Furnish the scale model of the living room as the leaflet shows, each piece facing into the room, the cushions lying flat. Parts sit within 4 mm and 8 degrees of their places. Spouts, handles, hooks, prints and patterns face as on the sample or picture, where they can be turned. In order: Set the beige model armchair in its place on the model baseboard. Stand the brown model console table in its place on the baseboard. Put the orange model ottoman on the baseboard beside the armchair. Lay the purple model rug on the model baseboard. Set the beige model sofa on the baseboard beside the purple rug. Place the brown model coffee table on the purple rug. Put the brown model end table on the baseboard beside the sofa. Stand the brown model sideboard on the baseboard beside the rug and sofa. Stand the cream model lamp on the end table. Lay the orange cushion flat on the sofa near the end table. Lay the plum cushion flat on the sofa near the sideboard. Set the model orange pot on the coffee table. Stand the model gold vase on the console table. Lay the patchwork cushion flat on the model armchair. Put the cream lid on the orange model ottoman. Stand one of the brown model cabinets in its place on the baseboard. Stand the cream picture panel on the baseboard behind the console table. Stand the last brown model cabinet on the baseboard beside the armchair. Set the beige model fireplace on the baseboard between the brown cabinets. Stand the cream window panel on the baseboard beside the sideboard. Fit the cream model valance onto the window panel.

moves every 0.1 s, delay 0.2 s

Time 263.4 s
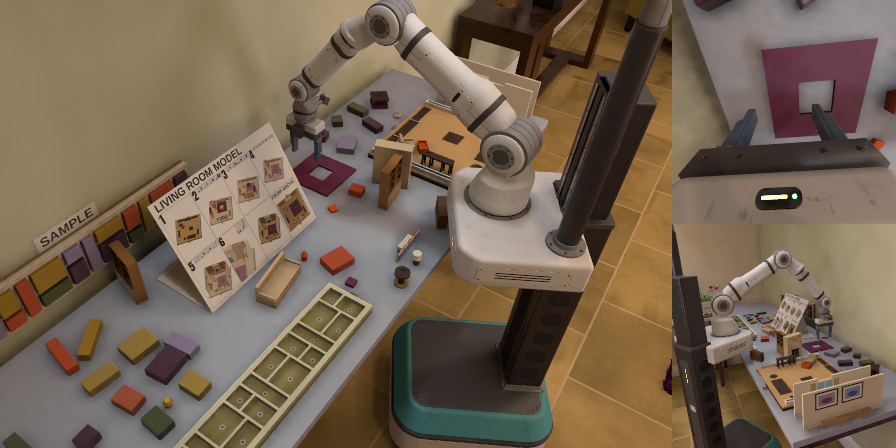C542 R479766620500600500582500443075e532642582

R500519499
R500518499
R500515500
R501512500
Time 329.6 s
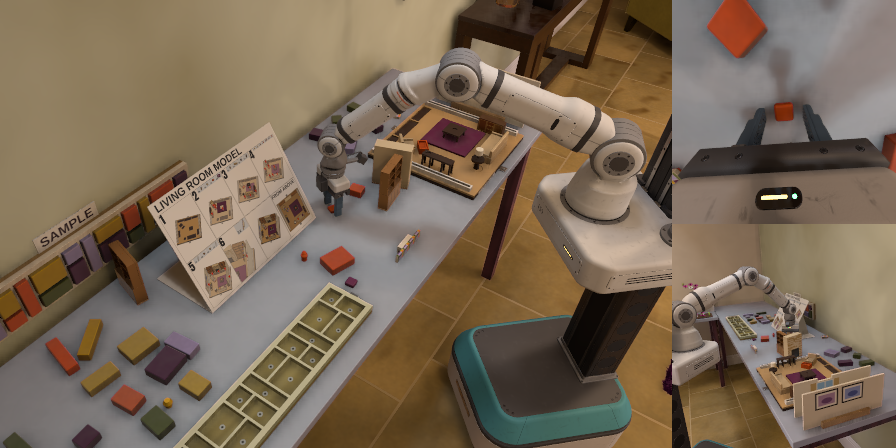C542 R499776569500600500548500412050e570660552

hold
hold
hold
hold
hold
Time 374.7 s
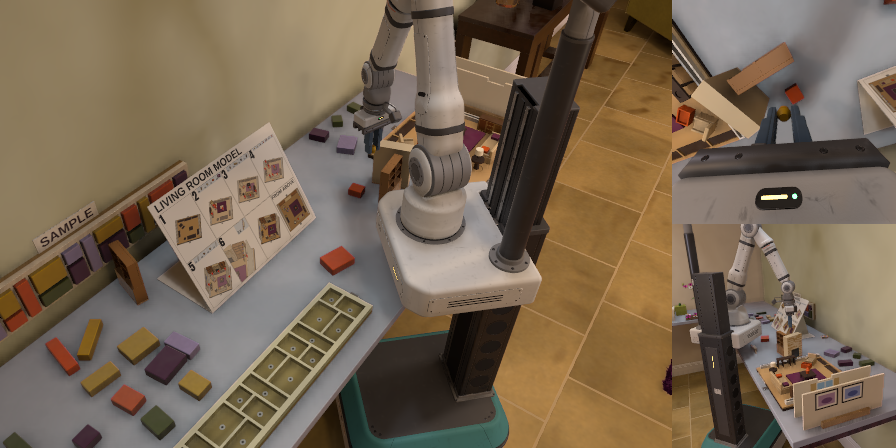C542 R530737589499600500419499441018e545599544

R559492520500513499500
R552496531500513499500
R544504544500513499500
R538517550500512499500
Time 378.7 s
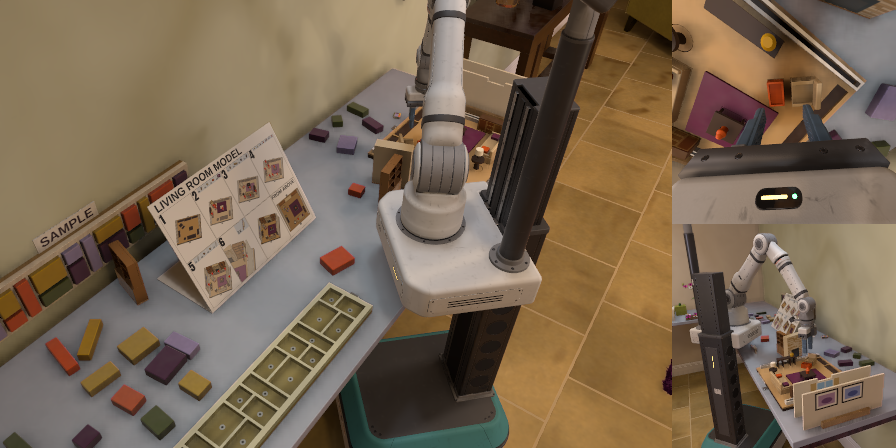C542 R567752644500600501400500494050e563622581

R486515561500513500500
R486515561501513500500
R487516560501512500500
R487518556500511500500
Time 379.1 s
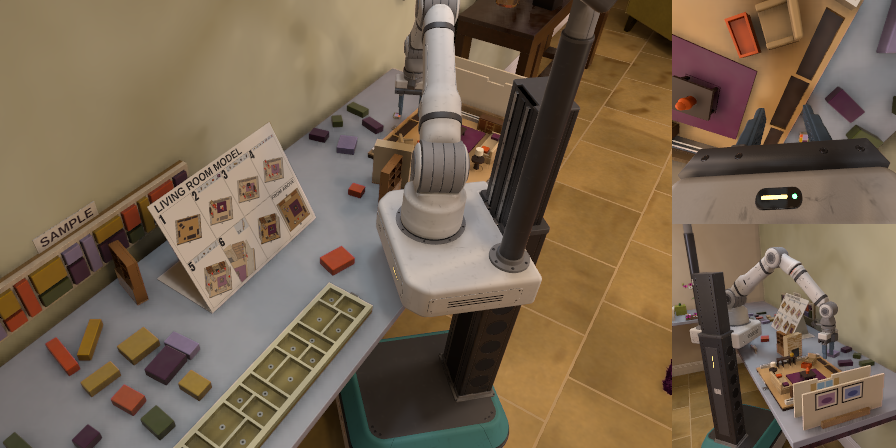C542 R561757669500600500401500513050e560638595

R489520551500509501500
R492519538501506501500
R495517524501504500500
R497510511
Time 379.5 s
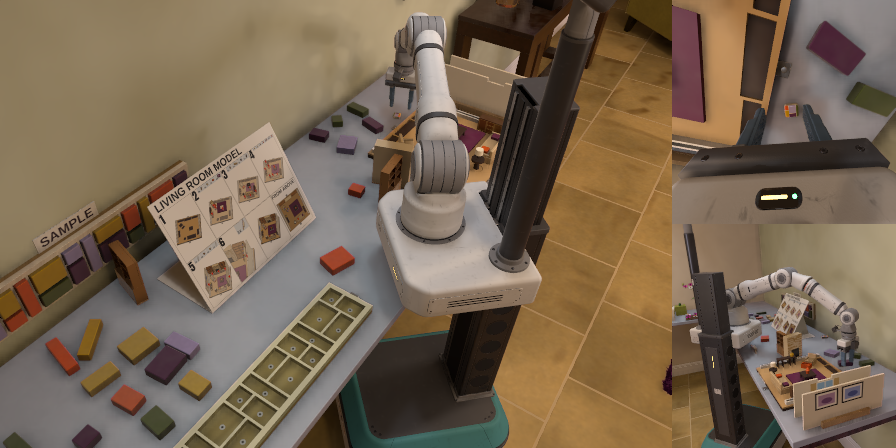C542 R556764691500600499404500527050e558663606

hold
hold
hold
hold
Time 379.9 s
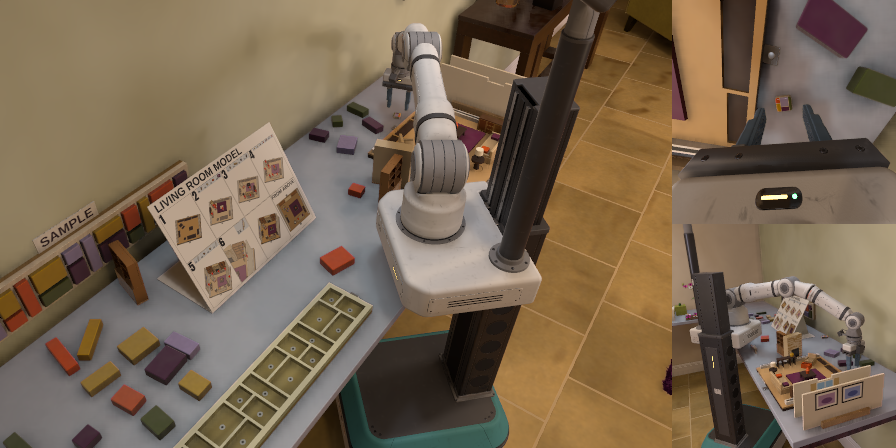C542 R555768695500600500404500530050e557674609

R500504501500497500500
R500508501500495500500
R500513500
R500516500
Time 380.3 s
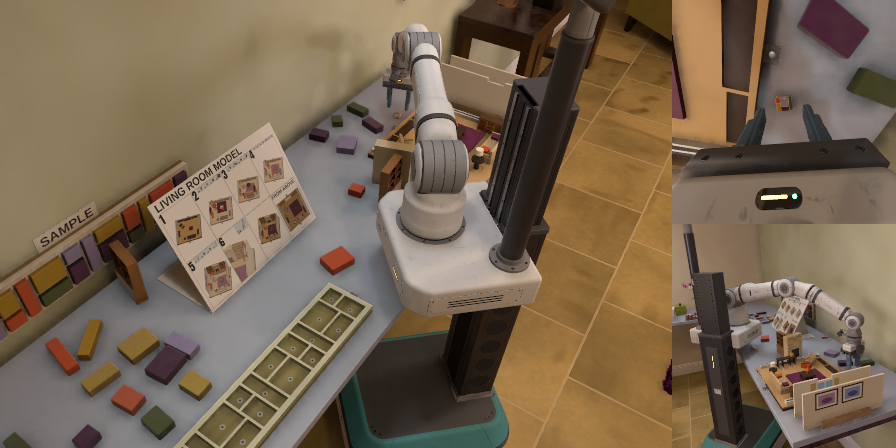C542 R555769695500600500404500527050e557674609

R500515500
R500512500
R500507500
hold
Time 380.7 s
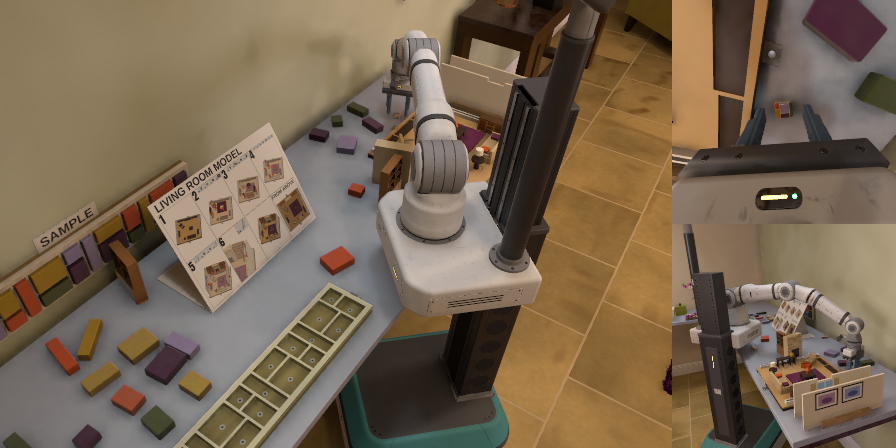C542 R555775696500600500403500525050e557680610

hold
R500499500500500500473
hold
hold
hold
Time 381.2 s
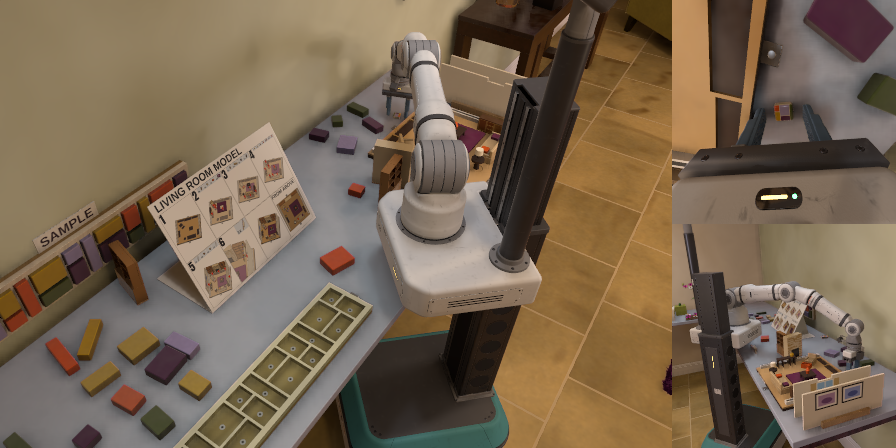C542 R555776696500600500403500525049e557680610

hold
hold
hold
hold
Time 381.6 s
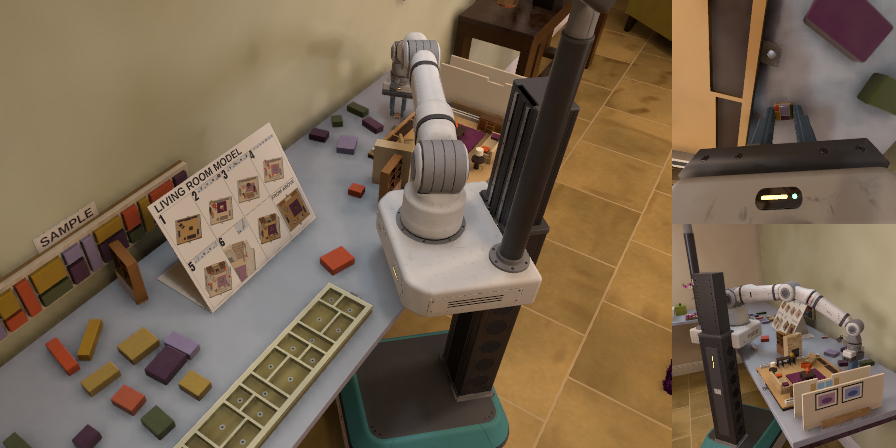C542 R555776696500600500403500525025e557680610

R500488498
R500476496500498500500
R501467487501489500500
R502469475500479500500
R502473468500472500500
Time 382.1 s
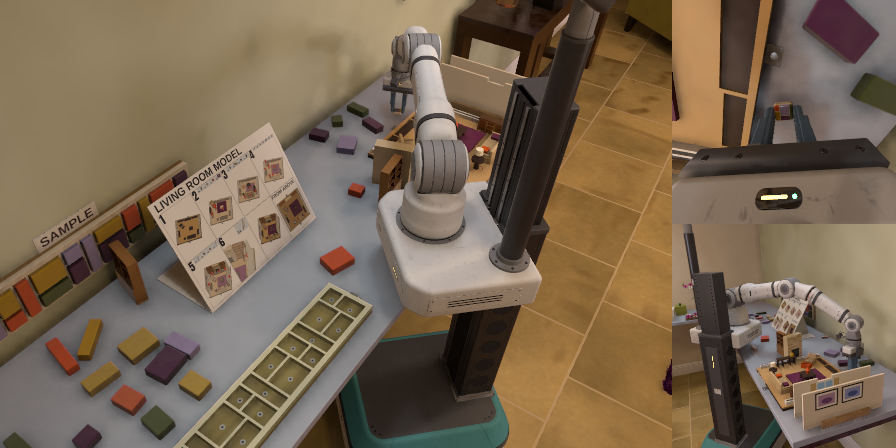C542 R555769694500600500403500523025e557676610

R502481467499468500500
R502487468499467500500
R502490469499467500500
R502492470500467501500
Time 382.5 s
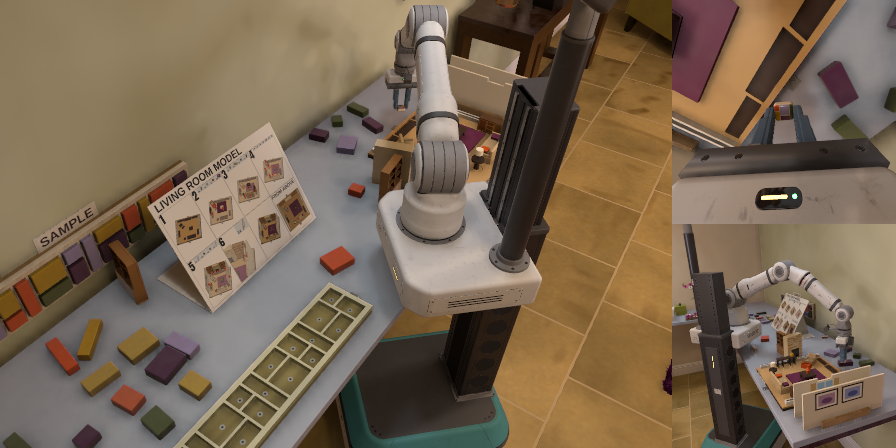C542 R556760682500600500402500482025e557655603

R502494470500467501500
R503495471500469500500
R503495472499469499500
R502496472499469500500
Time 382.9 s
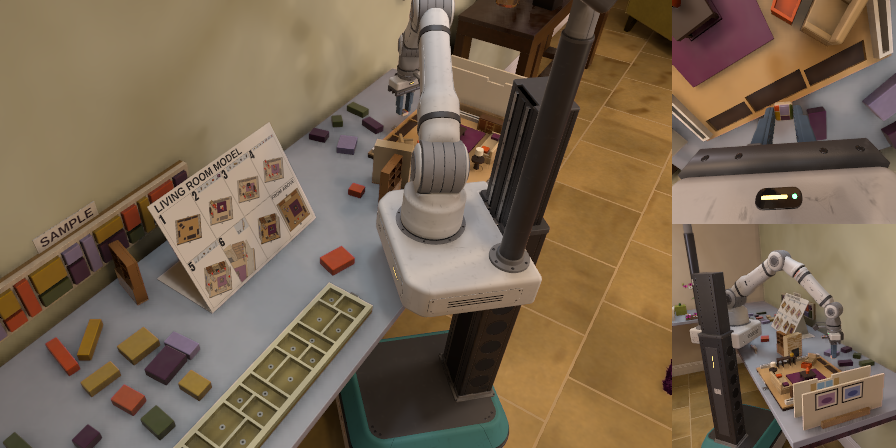C542 R557757668499600501423500436025e558640596

R502497471500468500500
R502496469500467500500
R502497466500467500500
R502499464499468500500
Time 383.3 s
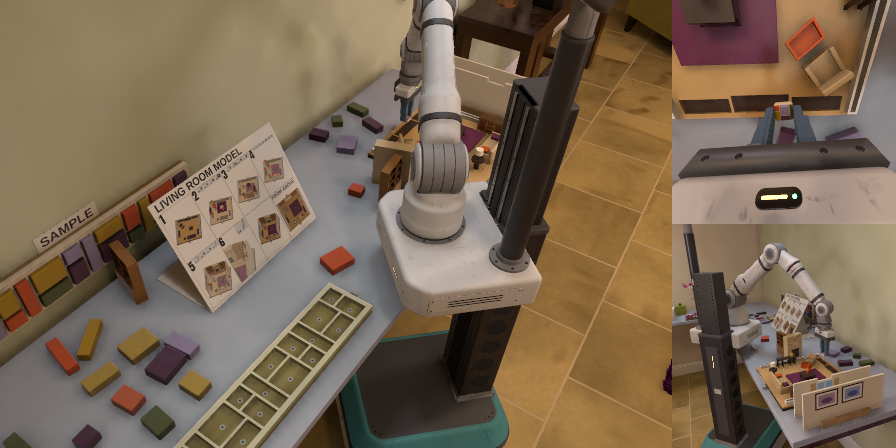C542 R558756658500600501454500411025e558634592

R503501464499470500500
R503505471500476500500
R502508480500484500500
R500507490499492500500
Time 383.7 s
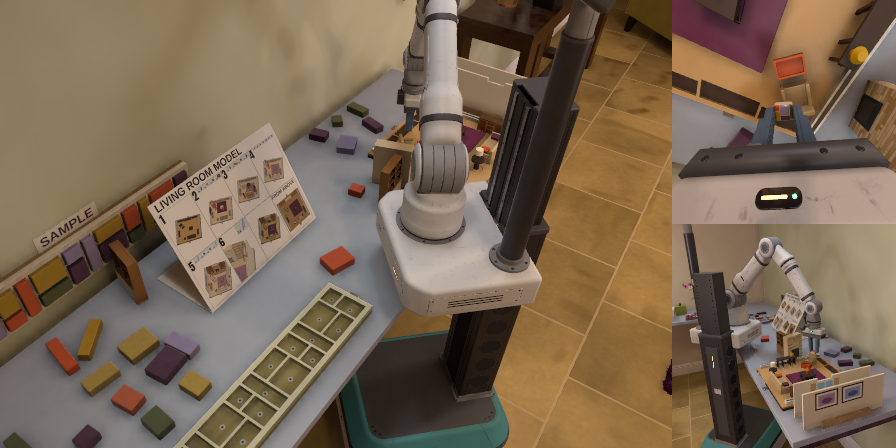C542 R559755643500600500496500400025e559626585

hold
R500500500500500500500
hold
hold
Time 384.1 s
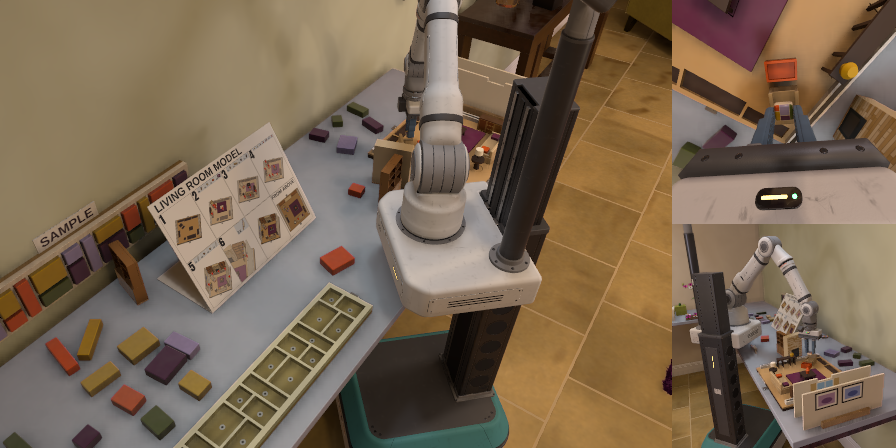C542 R559758640500600500507500400025e559625584

R499502499
R499504499
R499508499
R499511500
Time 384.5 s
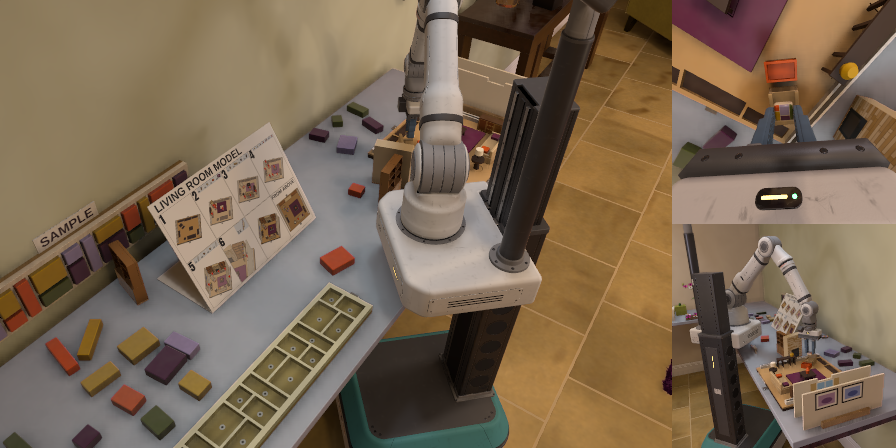C542 R559758639500600500506500400025e559625585

R500513500
R500511500501500501500
R500509500
R500507499500500500500
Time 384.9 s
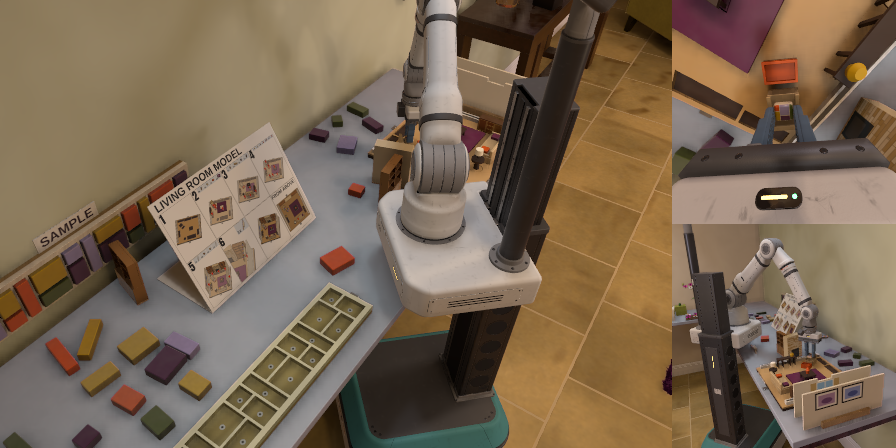C542 R559763639499600500506500400025e559628587

R500504500
hold
R500500500
hold
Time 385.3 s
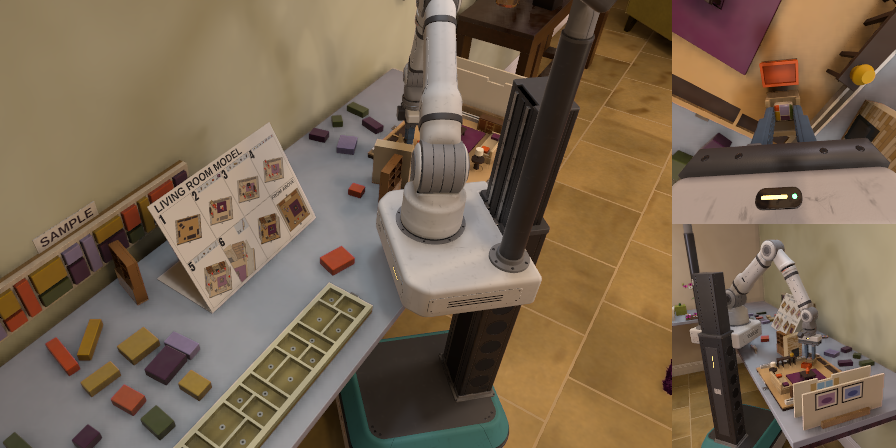C542 R559765639499600500506500400025e559629588

R500500500500500500513
hold
hold
hold
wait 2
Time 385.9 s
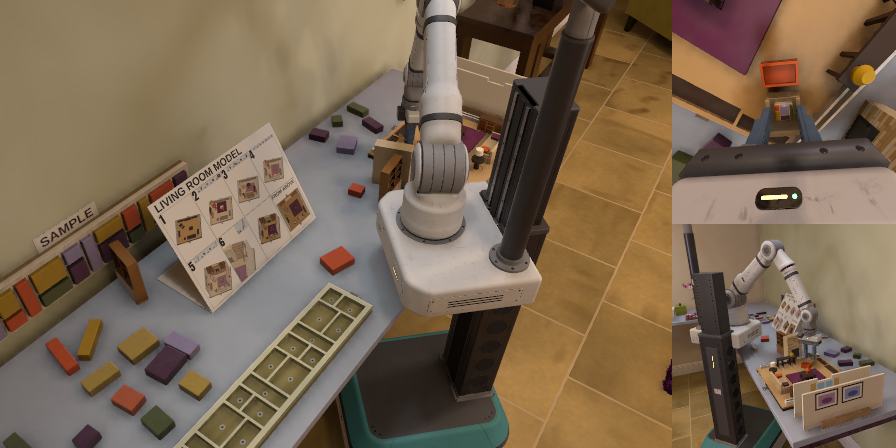C542 R559765639499600500506500400038e559629588

R499489500
R496477499500500500517
R485466496500502500500
R471465491500506500500
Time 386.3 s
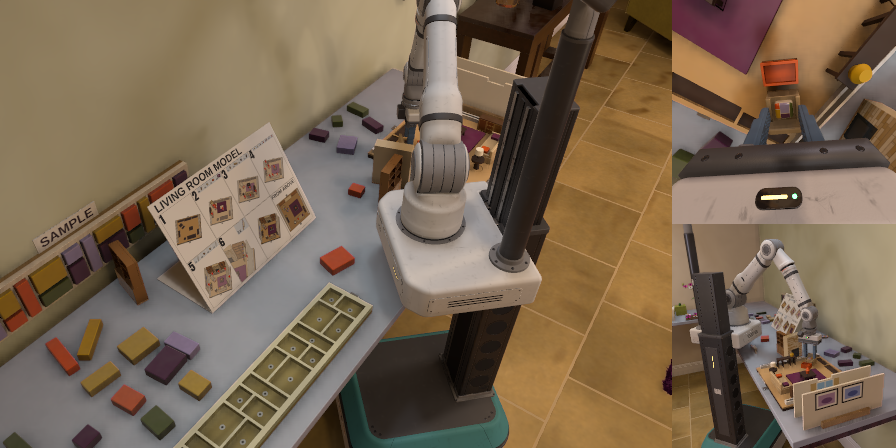C542 R559761639499600500506500400038e559626586

R456473488500510500500
R447484485500513500500
R442496484499515500500
R441502484499517500500
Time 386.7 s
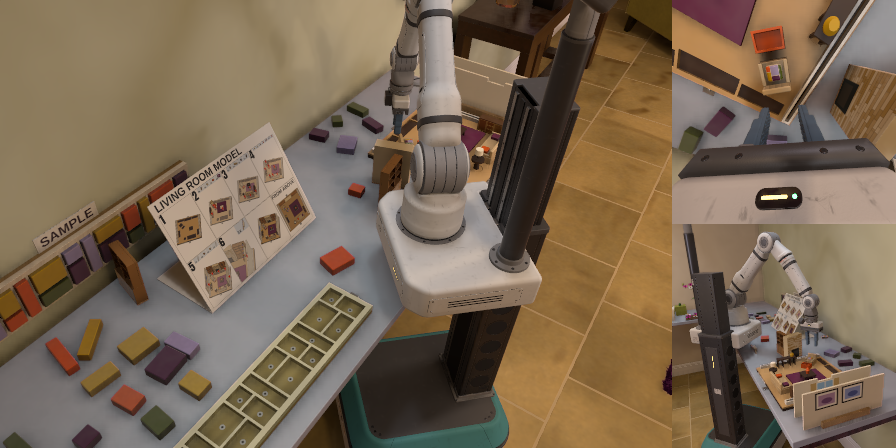C542 R546750636499600501496501400038e553620579

R441507483500518500500
R441509483500519500500
R442510483500519500500
R442510484500519501500
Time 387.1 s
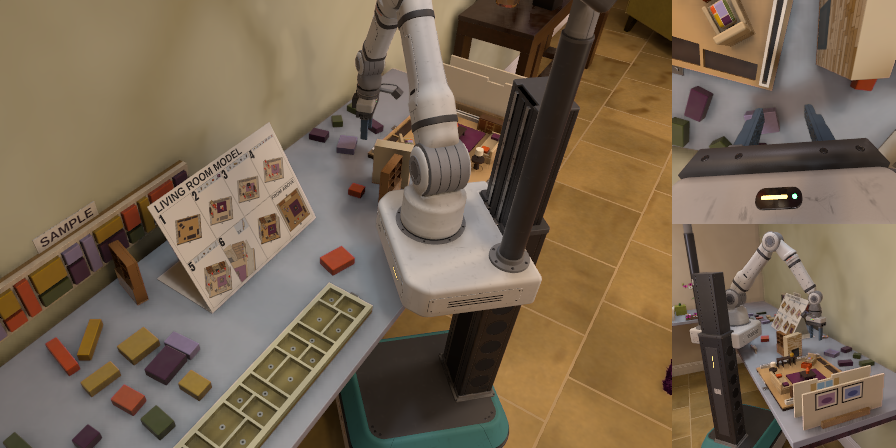C542 R521751629500600501473501404055e540618576

R442509484500519501500
R442509484500519500500
R441510484500519500500
R442510484500518500500
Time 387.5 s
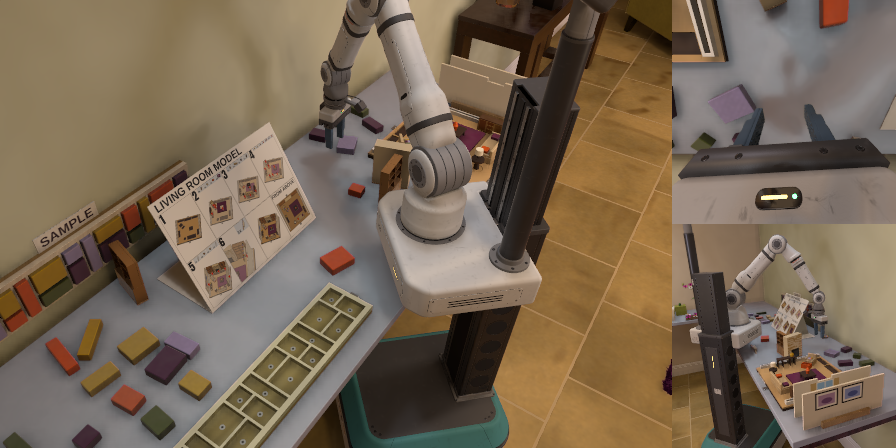C542 R494756621500600501445501416055e522623573

R444509484500515501500
R448509485500513501500
R456508487499510501500
R465507490499507500500
